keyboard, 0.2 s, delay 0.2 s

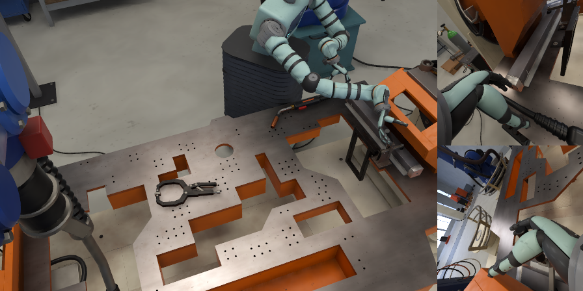R 658 1221 1112, 62 5 -78, -68 53 -50, 81, tips 13 -7 104, 18 88 105, 3 86 105. L 527 1343 1582, -17 95 -25, -96 -11 24, 71, tips 12 2 104, 18 -81 105, 3 -81 105. Base. Camera 1435, -5 75 66, 100 6 0

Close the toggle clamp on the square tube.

R> a21 f2 w15 x2 index 0 2 -1
